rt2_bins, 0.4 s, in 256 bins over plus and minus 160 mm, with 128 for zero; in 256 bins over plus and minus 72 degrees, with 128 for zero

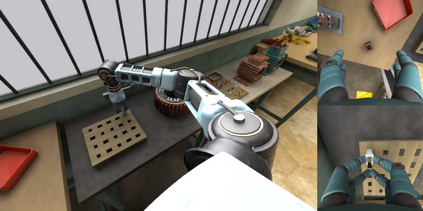R 544 -272 96, 0 0 -100, -96 28 0, 10, tips 18 -14 130, 19 12 131, -19 6 130, -19 -5 130. L 511 295 287, 0 0 -100, 0 -100 0, 112, tips 19 66 131, 19 -66 131, -19 -66 131, -19 66 131. Base. Head -49 46. Camera 107 -60 592, 45 -52 -72, -75 -66 0

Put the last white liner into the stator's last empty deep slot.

0 128 127 186 128 128 129 255 128 128 128 128 128 128 128 128 128 128 128 128 128 128 128 128 128 128 0 128 128 128 128 128 128 128 128 128 128 128 128 128 128 128 128 128
